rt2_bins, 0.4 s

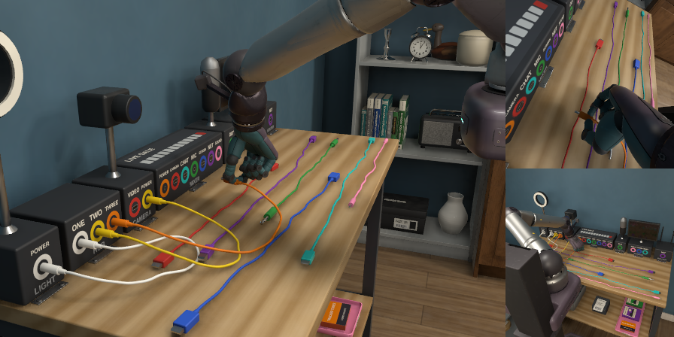R 547 128 843, 25 27 -93, -20 -93 -32, 0, tips 18 34 107, 19 54 109, 7 45 63, -10 44 55, -23 42 50. Base. Camera 184 998 1196, 33 -89 -32, -94 -35 0

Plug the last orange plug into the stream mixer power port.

0 170 156 120 133 128 149 255 128 129 128 128 127 127 128 128 128 128 128 128 129 127 128 128 128 128
